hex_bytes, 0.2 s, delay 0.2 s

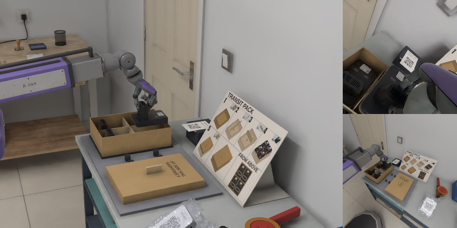R -102 759 1826, -15 99 -6, 92 16 36, 24, tips 16 28 121, 22 67 123, 6 67 122, -8 29 64, -17 31 56. Base. Camera 945, 1 40 92, 100 -2 0

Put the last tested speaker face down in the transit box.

7F98098687F98047CAE83800800800800800800800800800800800800800800800800800800
